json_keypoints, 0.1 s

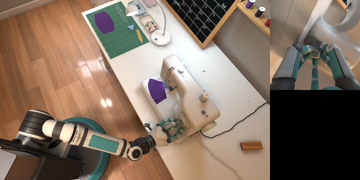R 276 -685 133, 70 -69 -18, -14 -38 91, 30, tips 0 -23 145, 22 -7 146, 13 19 145, -13 19 146, -22 -7 146. Camera 32 -557 1023, 38 13 -92, 29 -96 -2
{"arm": {"points": [191.8, -602.8, 154.5, 279.8, -676.0, 110.6, 272.6, -695.0, 156.1], "thumb": [0.0, -22.6, 145.3], "index": [22.0, -6.8, 146.2], "middle": [13.4, 18.7, 145.3], "ring": [-13.4, 18.9, 145.9], "little": [-22.3, -7.0, 145.9]}}

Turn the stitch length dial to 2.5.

{"arm": {"points": [192.3, -602.2, 154.9, 280.6, -677.1, 118.8, 271.7, -693.6, 148.0], "thumb": [0.0, -14.2, 141.4], "index": [7.0, -2.0, 138.5], "middle": [5.4, 7.1, 138.5], "ring": [-3.5, 6.0, 137.9], "little": [-6.3, -2.0, 137.9]}}
